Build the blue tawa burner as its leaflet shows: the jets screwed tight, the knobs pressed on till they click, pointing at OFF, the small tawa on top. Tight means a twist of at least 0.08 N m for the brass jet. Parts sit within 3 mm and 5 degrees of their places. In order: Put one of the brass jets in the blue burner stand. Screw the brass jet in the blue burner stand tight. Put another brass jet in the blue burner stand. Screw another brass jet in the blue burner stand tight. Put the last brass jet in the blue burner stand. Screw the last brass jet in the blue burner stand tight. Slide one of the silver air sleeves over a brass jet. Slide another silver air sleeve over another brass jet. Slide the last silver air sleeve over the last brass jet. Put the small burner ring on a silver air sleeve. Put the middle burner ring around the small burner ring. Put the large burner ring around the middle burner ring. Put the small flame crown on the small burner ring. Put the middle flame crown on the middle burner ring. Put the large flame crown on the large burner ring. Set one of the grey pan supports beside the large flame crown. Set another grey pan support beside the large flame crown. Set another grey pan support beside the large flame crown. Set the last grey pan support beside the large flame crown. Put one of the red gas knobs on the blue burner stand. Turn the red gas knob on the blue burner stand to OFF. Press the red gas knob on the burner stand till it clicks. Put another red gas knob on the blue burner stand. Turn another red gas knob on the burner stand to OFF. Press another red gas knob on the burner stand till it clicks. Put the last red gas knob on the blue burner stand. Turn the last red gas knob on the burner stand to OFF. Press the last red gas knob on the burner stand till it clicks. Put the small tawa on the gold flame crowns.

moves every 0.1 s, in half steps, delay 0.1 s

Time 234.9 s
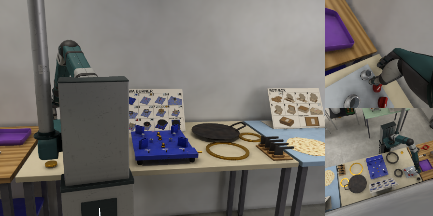C515 R333639672500600500445500584055t515505627i517590628m504561613e387525597

Ri507516496m502540513
Rm502525501
Rm501512499
hold
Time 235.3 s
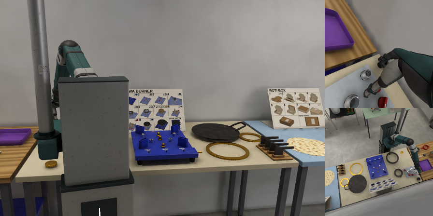C515 R333639672500600500445500584096t515488623i524603625m506604626e387525597

Rt500501500i501500500m500500499
Rt500511501i500489500m500488500
Rt500516501
Rt500515501i500491499m500488500
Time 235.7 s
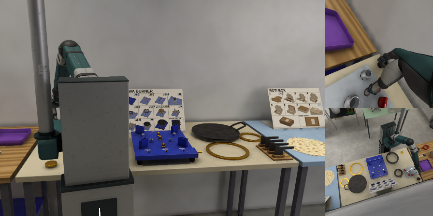C515 R333639672500600500445500584082t515498624i524593626m506596625e387525597

Rt500513500i500491499m500488500
Rt500513500i500488500m500488500
Rt500512500i500487500m500488500
Rt500504500i500495500m500495500
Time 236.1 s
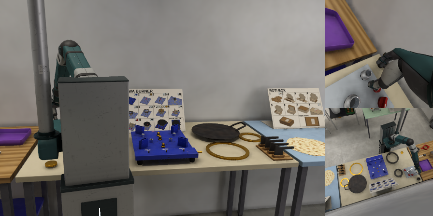C515 R333639672500600500445500584052t515514624i524581625m506582625e387525597

Rt500502500i500496500m500495500
Rt500499500i500499500m500499500
Rt501509499i499495500m500495499
Rt500500499i500499500m500499500
Rt500510499i500495500m500494499
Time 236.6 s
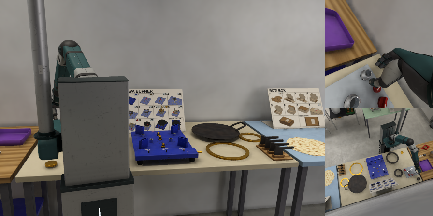C515 R333639672500600500445500584042t516519624i523576625m506577625e387525597

R494518499500498500500t499498500i500501500m500500501
R484544500i500501500
R484554502500498500500t500496501
R490548501500498500500m500501500
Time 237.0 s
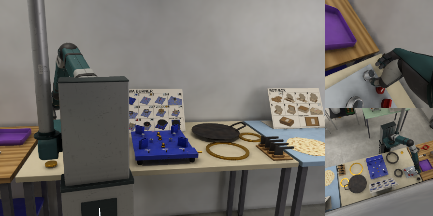C515 R330646672500600500444500583042t515518624i524576625m506576626e384531599

R498538500
R500528500
R500518500
hold
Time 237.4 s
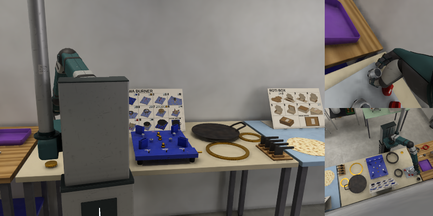C515 R330653672500600500444500583043t515518625i524576625m506576626e383535601

hold
hold
R502498502
R504498502
R504498502
